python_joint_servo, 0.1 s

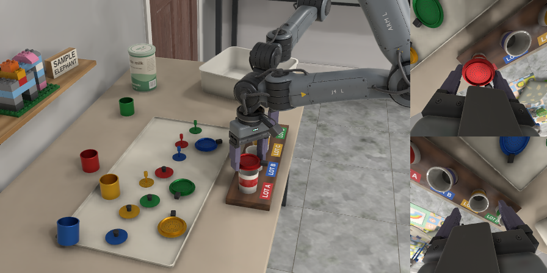R joints -11 20 -62 109 4 -87 26, 154 -16 115, 0 0 -100, 56 -83 0, 89. L joints -36 13 -16 118 -5 -80 -31, 194 188 111, 0 0 -100, -83 -55 0, 72. Torso joints 557. Base. Camera 222 1244 830, 7 -85 -52, -100 -8 -1
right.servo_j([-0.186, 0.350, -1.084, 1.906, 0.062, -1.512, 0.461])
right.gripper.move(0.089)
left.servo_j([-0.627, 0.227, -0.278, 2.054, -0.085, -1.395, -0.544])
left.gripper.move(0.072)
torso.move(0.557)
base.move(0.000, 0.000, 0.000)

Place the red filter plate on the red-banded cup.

right.servo_j([-0.184, 0.349, -1.086, 1.905, 0.063, -1.512, 0.462])
left.servo_j([-0.633, 0.227, -0.273, 2.047, -0.082, -1.382, -0.542])
left.gripper.move(0.064)
